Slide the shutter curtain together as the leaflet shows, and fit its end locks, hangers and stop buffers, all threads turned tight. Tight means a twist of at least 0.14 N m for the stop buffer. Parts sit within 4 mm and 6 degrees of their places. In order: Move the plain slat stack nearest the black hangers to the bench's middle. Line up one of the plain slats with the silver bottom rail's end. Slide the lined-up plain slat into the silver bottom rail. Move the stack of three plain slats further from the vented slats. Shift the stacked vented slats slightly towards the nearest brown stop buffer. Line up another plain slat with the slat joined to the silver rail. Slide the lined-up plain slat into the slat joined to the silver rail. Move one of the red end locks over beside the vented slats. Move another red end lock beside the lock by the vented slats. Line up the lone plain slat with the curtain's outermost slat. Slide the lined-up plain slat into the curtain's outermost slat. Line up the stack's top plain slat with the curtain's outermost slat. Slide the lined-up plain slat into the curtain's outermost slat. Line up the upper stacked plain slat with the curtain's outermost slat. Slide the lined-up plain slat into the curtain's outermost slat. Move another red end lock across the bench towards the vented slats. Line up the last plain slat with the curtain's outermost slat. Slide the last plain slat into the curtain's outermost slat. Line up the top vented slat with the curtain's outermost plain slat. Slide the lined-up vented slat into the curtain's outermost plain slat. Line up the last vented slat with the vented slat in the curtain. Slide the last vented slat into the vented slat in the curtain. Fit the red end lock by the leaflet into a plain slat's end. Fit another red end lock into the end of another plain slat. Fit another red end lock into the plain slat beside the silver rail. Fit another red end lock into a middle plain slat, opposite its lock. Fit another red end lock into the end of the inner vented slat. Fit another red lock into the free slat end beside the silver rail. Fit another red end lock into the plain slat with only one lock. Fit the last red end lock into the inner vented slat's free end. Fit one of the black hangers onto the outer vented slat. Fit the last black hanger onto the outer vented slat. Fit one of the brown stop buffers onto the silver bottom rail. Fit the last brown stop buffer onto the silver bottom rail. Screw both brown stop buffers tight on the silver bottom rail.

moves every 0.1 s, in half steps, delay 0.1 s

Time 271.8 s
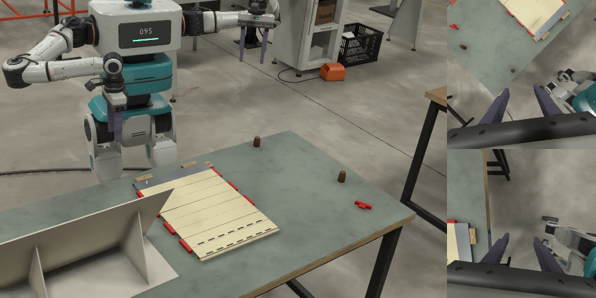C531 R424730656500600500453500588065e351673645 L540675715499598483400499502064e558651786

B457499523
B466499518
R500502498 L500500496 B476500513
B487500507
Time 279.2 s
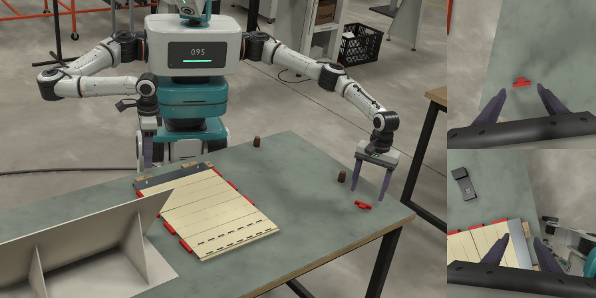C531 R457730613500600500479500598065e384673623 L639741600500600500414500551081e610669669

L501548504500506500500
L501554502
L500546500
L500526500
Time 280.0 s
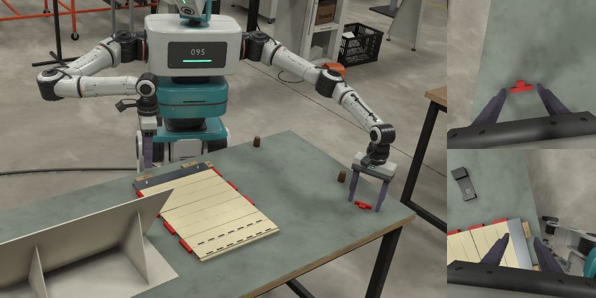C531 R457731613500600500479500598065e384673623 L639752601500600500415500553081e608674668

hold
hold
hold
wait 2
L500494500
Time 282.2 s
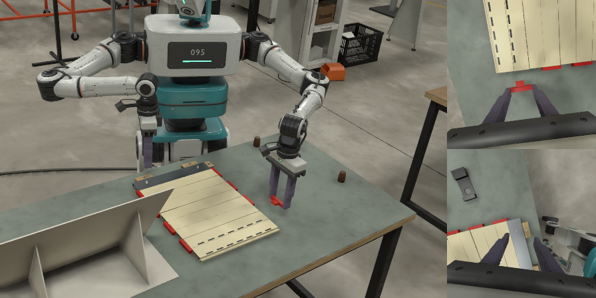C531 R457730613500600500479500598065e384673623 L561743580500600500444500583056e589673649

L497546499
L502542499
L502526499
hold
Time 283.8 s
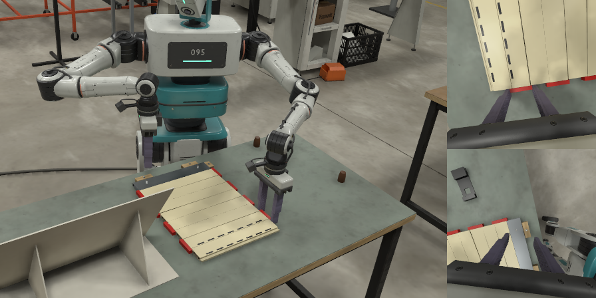C531 R457730614500600500479500598065e384673623 L556752577500600500445500584056e583677646

R488502476499530504506 L500502500500500500510
R476504451500562508500 L500502500500500500509
R468508432501582510500
R467508427502592512500
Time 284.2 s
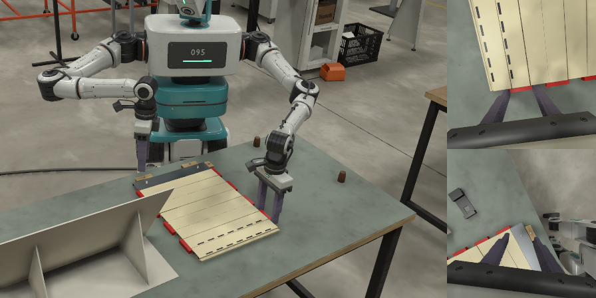C531 R453731604495600502518499598071e384673623 L556752577500600500445500584066e583677646

R466508425504598513500
R468506424505600511500 L500500500
R466508425507598510500 L500490500
R468508424509598508500 L500474500
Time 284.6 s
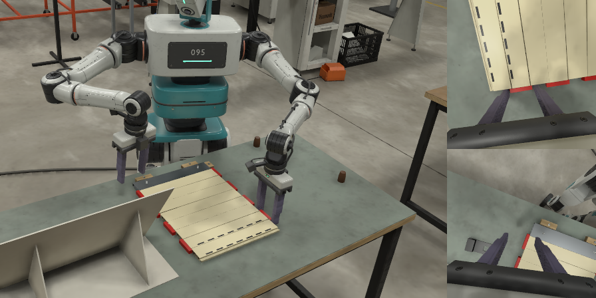C531 R446733588491599513581499559071e389674620 L556752577500600500445500584066e583677646

R470506425510600505500 L499442498e508466500
R472506425509600503500 L500418500
R474508424511598501500 L502414499
R476508422510598499500 L501430502
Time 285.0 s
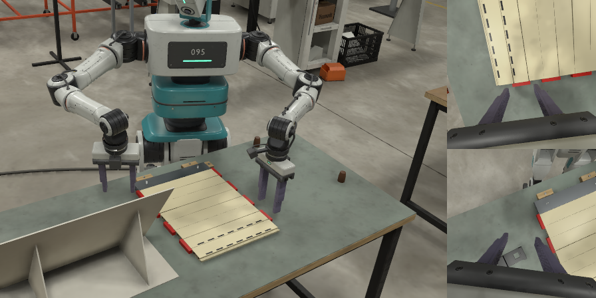C531 R439735572504597525599499487071e395674617 L556736577500600500445500584065e585669646

R477508419510598497500 L500458500
R478510423509592495500 L500486500
R482516436505572496500
R488522455501550497500
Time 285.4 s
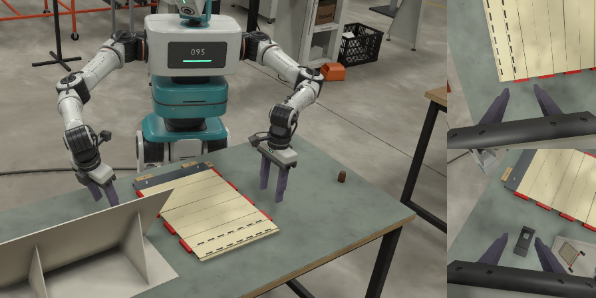C531 R434737556524594524570501429071e403673613 L556731577500600500445500584065e585667646

R494516475499526498500
hold
R501500497
hold
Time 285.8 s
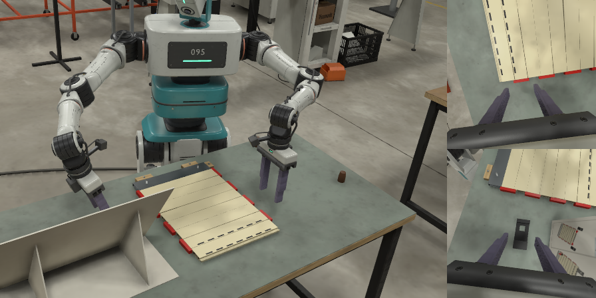C531 R434739553527594522561500421071e404674613 L556731577500600500445500584065e585667646

R500506500
R499526498
R499548496
R499554498498500501500
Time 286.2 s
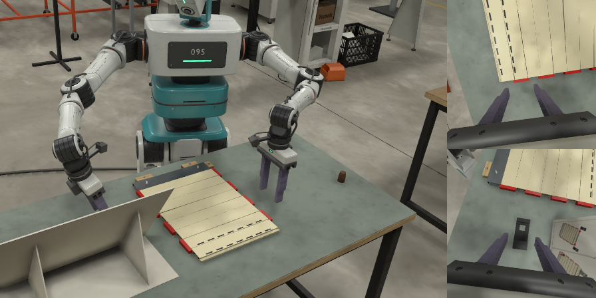C531 R434744553527594521561500421071e406676613 L556731577500600500445500584065e585667646

R498546501
R497526499
hold
R502500499
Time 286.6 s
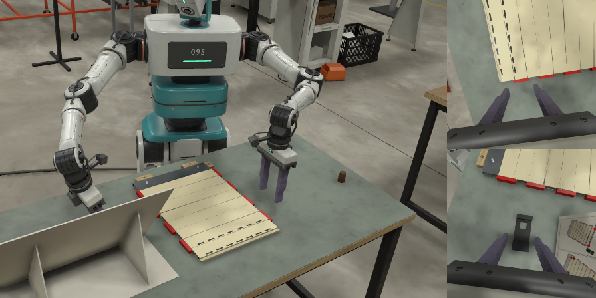C531 R433751553527594521561500421071e407678613 L556731577500600500445500584065e585667646

hold
hold
R500500500500500500469
hold
hold
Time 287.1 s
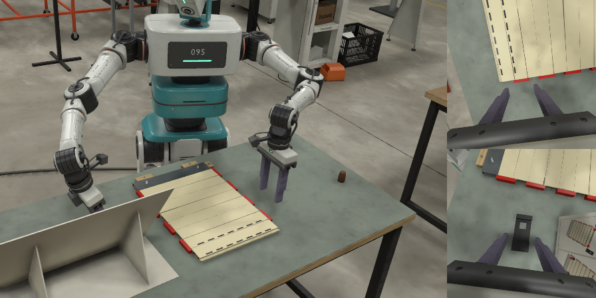C531 R434751553527594521561500421071e407678613 L556731577500600500445500584065e585667646

hold
hold
hold
R500496500
R500474500500500500495
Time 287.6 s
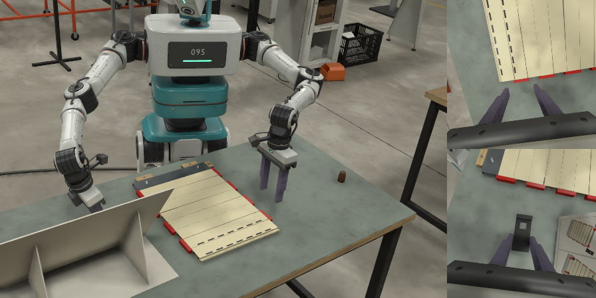C531 R434751553527594521561500421044e407678613 L556731577500600500445500584065e585667646

R499448498
R500430500
R501424502
R501434502
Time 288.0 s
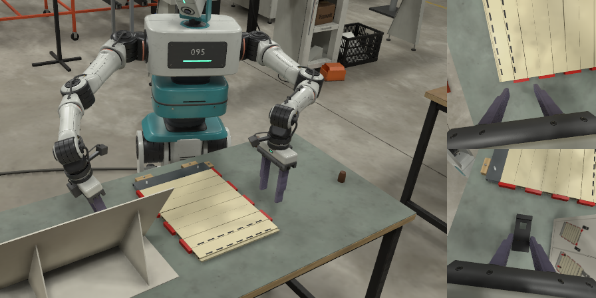C531 R434741553527594520561500421044e404675613 L556731577500600500445500584065e585667646

R500450500
R500474500
hold
R500500500
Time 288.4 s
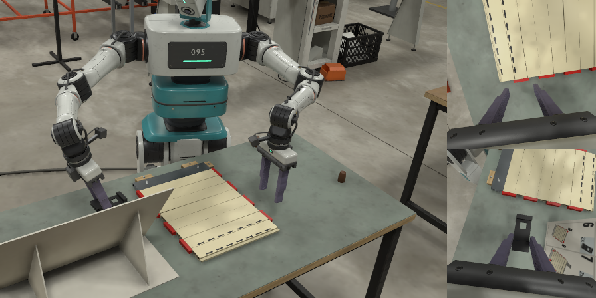C531 R433730553527594521561500421044e403670613 L556731577500600500445500584065e585667646

hold
R501498502500494500500 L501496504
R497486516500470500500 L513474527499492503500
R492470530499442503500 L525450553497482505500
R490458541497418503500 L536432575495476506500
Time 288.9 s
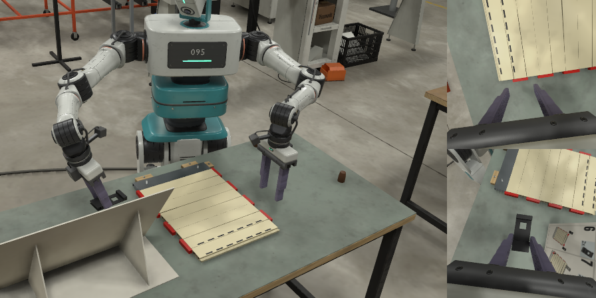C531 R433728555523594524573500432044e404668612 L558727581499600499442500581065e592665651

R485452547497404503500e489470504 L542422587495472506500e581470573
R483450547496400501500e473452506 L543416591497470505500
R485450547496398499500e468438512 L541414592497470505500e536480543
R485452545497398499500e467428516 L543416591495470506500e557476583
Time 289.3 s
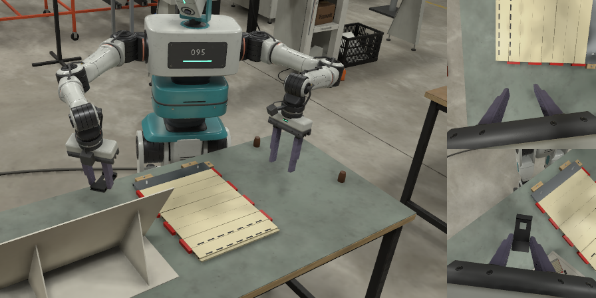C531 R430718565501596529600500497044e399658614 L566710599496600495426501567065e608661667

R486452542497400499500e467420523 L546418593494470508500e556464593
R488450542499402498500e467428529 L544416595495470506500
R489454539499406496500e467442529 L544416593497470505500
R491464530499422498500e470464526 L543418589497470505500
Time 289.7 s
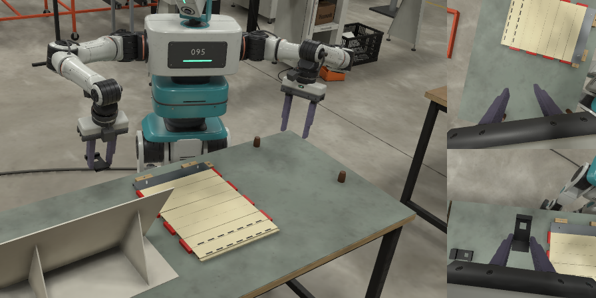C531 R427707574482596520574501567044e391643620 L576692619494599488413501549065e619654687

R495472523499442498500 L541420586497472503500
R497484511502468499500 L535434571496478501500
R501494502502490499500 L524452551499484503500
R501500497 L513476527501490502500
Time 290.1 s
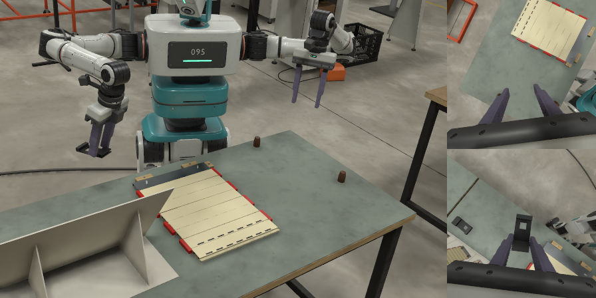C531 R426702578477597512545500589044e388641622 L584677636495598483405500532065e622652700

L505492509
hold
hold
B500500501
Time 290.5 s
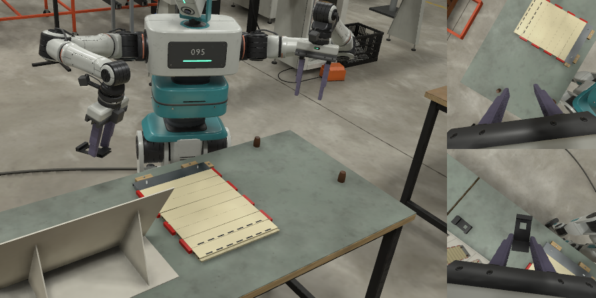C531 R426702578477597512545500589044e388641622 L585675638495598483404500529065e622651701

B500500506
B500500516
B500500528
R502500499 L502500501 B500500540
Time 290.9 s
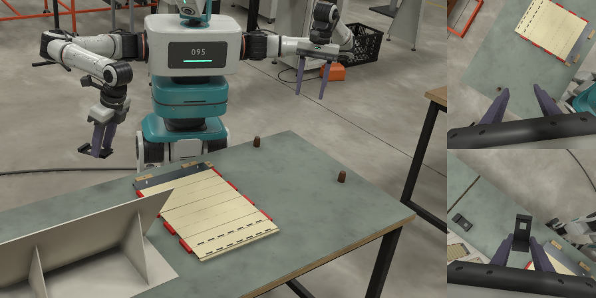C531 R430702576477597511542500591044e392641618 L587675641495598483403500526065e622651707

R504500499 L503500503 B500500550
B500500558
B500500565
B500500571
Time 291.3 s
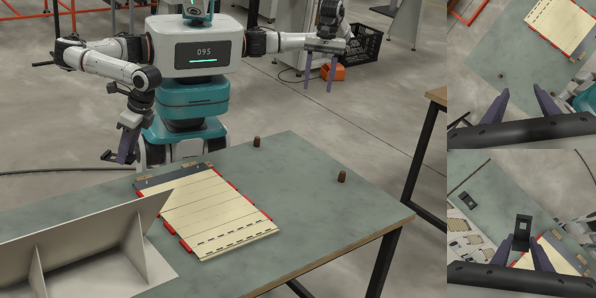C531 R453702569475597508528500596044e410641603 L597675659498598482401500510065e621652731

B500500575
B500500577
B500500577
B500500575
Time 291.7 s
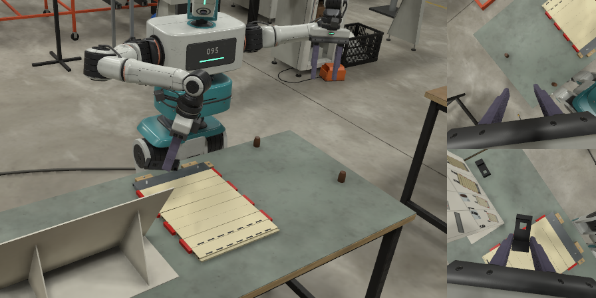C531 R486702566474597502505500600044e437641589 L606675686502598482401500487065e613652763

B500500572
B500500567
B500500560
L500500500 B500500552
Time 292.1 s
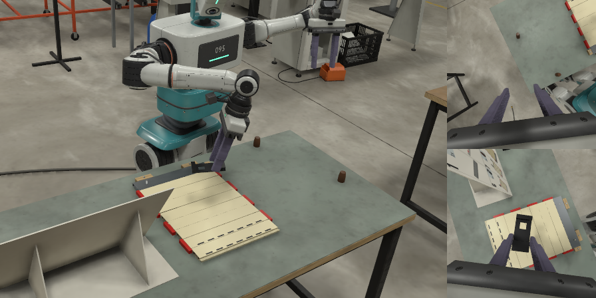C531 R517702569474597496483500599044e463641582 L609675713506598483406500466065e599652788

B500500542
B500500532
R498500499 B501500520
L499500497 B501500509
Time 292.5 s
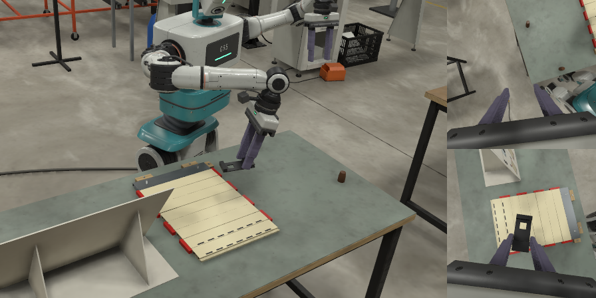C531 R534702574475597493472500596044e476641580 L608675728508598484410500456065e591652799

R496500498 L500500496
R498500499
hold
hold
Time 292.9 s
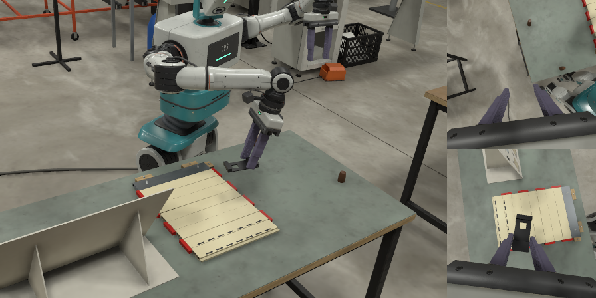C531 R535702574475597493471500596044e476641580 L608675728508598484411500455065e591651799

hold
L500500500
hold
hold
R518518491499472502500
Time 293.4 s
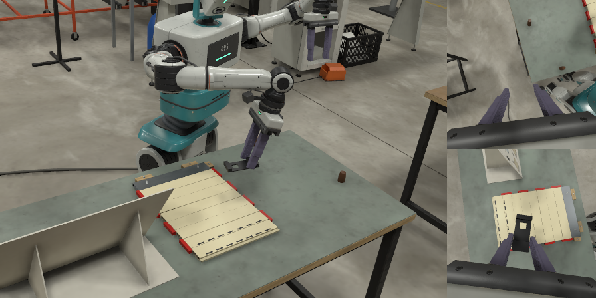C531 R535702575475597493471500596044e477641580 L608675728508598484411500455065e591651799

R538536481499442502500
R554550473496422503500
R563558469496410503500
R567560469496404503500
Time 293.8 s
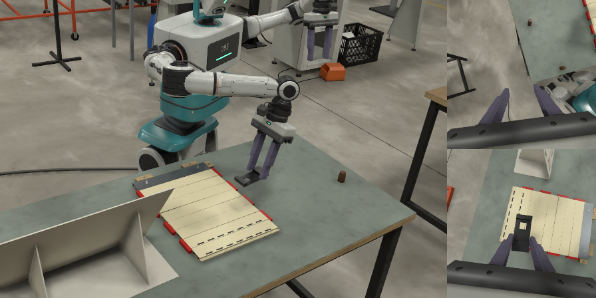C531 R546712569480596479425499567044e484645581 L608675728508598484411500455065e591651799

R569560469496404500500e517518502
R571560470494402499500
R572560473495402497500
R571562475496404498500
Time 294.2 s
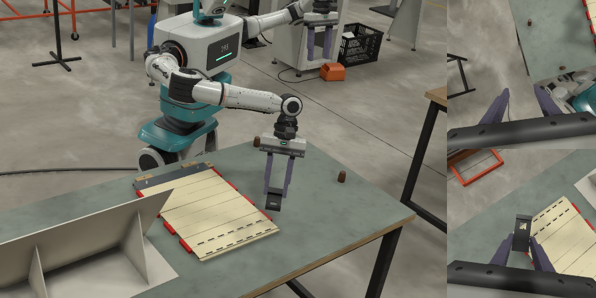C531 R559724564497595469400499508044e487648581 L608675728508598484411500455065e591652799

R568564476496408498500
R554566482496428496500
R535568488497452496500
R517560493499474497500
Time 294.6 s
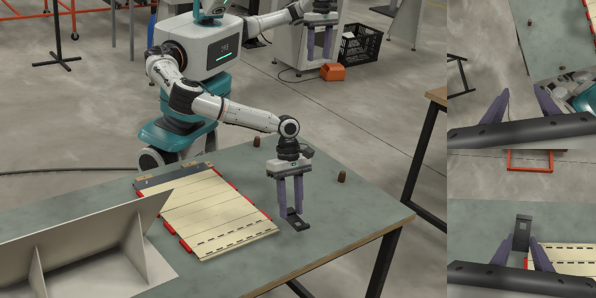C531 R572738560516594471413500451044e487656581 L608675728508598484411500455065e591652799

R506550496
R501542498
R500538500
R500522500
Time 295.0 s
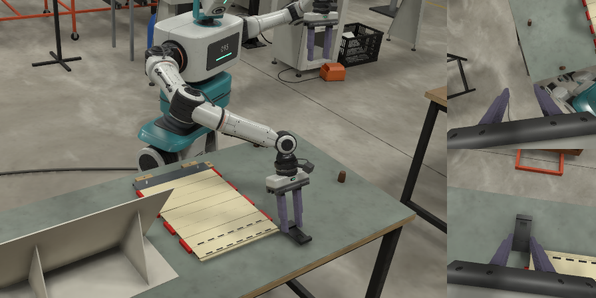C531 R573749559519594472417500444044e489662581 L608675728508598484411500455065e591652799

hold
hold
R497502496
R494500495
R489500490
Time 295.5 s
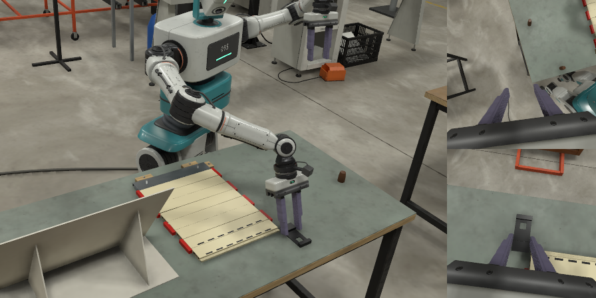C531 R573751559519594472417500444044e488663581 L608675728508598484411500455065e591652799

R487500489
R482500487
R477500484
R465500476e467492490
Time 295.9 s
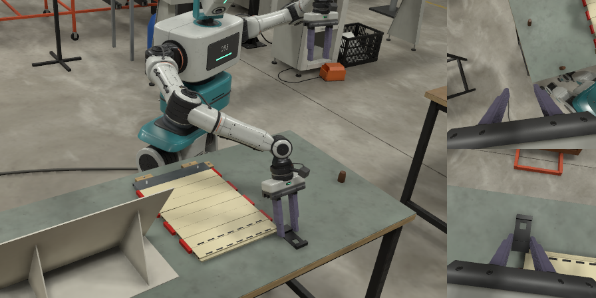C531 R569751556519594472417500444044e485663580 L608675728508598484411500455065e591652799

R452500467e462490488
R443500463
R436500459
R435500456
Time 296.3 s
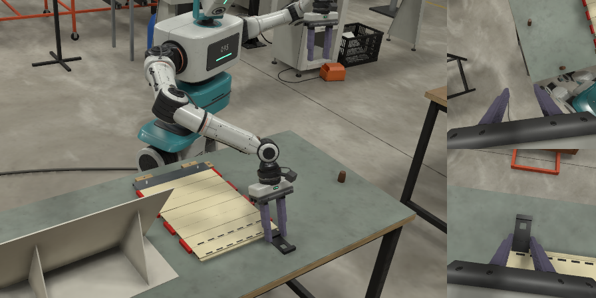C531 R557751548519594472417501445044e474661577 L608675728508598484411500455065e591652799

R435500456
R435502456
R434502454
R433502455
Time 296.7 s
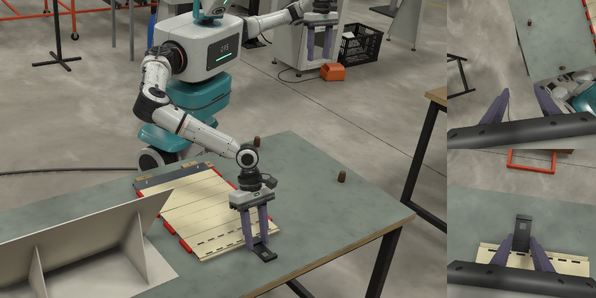C531 R542751538519594472417501444044e461662576 L608675728508598484411500455065e591652799

R435500456
R435500456
R435502456
R436500457
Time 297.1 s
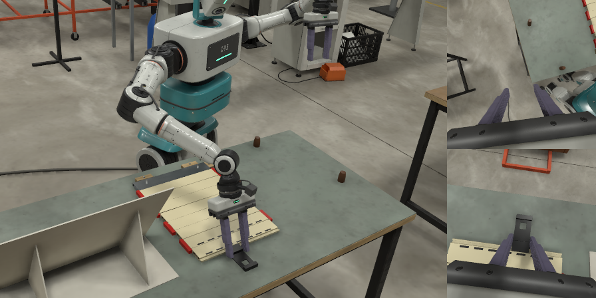C531 R528751528519594472417501444044e450662577 L608675728508598484411500455065e591652799

R442500460
R455502469e479494503
R468502479
R483500489
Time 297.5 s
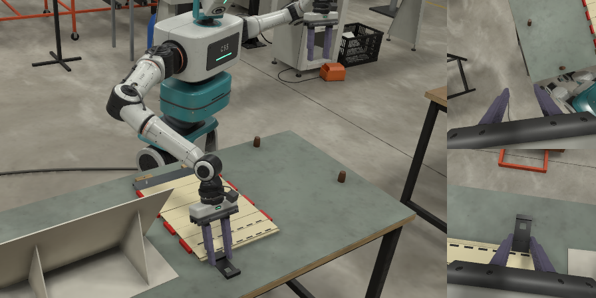C531 R518751522519594472417501444044e445662578 L608675728508598484411500455065e591651799

hold
hold
hold
R500500500500500500510
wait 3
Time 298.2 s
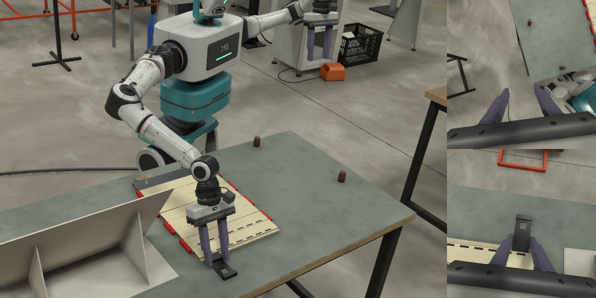C531 R517751521519594472417500445044e444662578 L608675728508598484411500455065e591651799

hold
hold
hold
R500490500
R500474500
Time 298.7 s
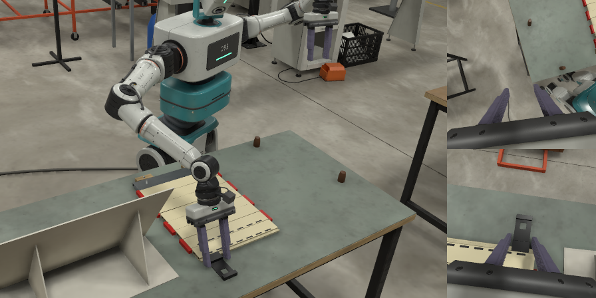C531 R517751521519594472417500445054e444661578 L608675728508598484411500455065e591651799

R503446504
R503422513
R501408538501498503500
R499404564504496504500
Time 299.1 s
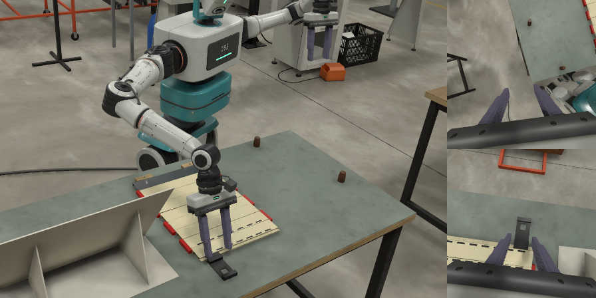C531 R517740522519594472417501445054e441660579 L608675728508598484411500455065e591651799

R500404580504496504500
R502408590507494504500
R501410592507494504500
R500414589506496505500
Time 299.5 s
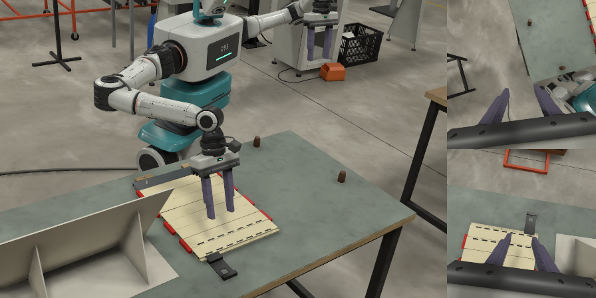C531 R517716541518595476419500441054e433657582 L608675728508598484411500455065e591651799

R501430574506496505500
R502450555507496504500
R503474530
hold
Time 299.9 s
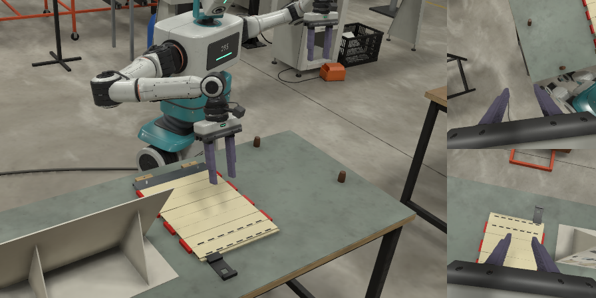C531 R517703555516596479421500439054e434655582 L608675728508598484411500455065e591651799

R501500503
hold
B499500501
B492500510
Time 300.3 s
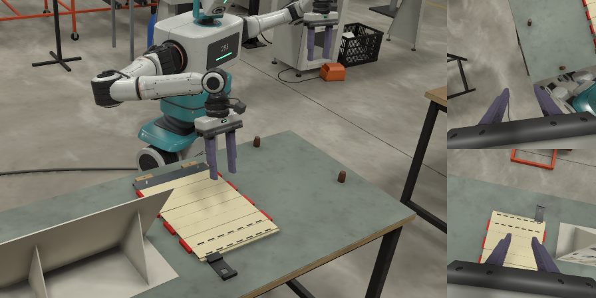C531 R517702556516597480421500439054e434655582 L608675728508598484411500455065e591651799

B478500526
R499498502 B464499543
L493498508 B453498555
R499498502 B448497562
